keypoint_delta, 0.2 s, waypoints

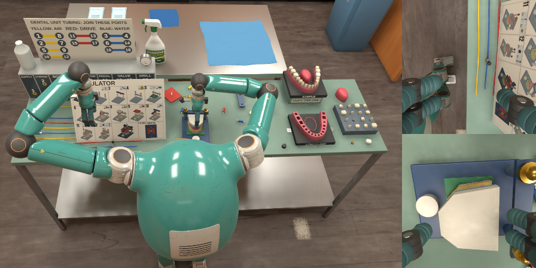R 53 1274 1033, 0 100 0, -4 0 100, 72, tips 0 -45 146, 12 44 147, -12 44 146. L -361 1078 857, 0 100 0, -4 0 100, 53, tips 0 36 145, 12 -34 147, -12 -35 147. Base. Camera 1387, 5 81 59, 100 -6 0

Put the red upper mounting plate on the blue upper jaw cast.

R495497503494500490507500509t500493500i500507500m500508500 L500501499500498503501500503t500500500i500500500m500500500 B500500500
